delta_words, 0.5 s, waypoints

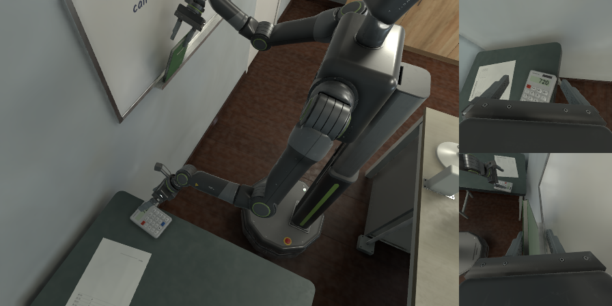R -163 674 965, -47 70 -53, -87 -28 40, 46. L -255 999 418, -74 66 -17, 23 48 85, 110. Camera 1113, 5 84 54, 100 -6 0

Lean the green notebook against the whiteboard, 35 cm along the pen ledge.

R left 5 up 4 away 1 tipaway 2 tipleft 5 close 1 L right 25 down 26 near 49 tipaway 8 cw 7 tipright 19
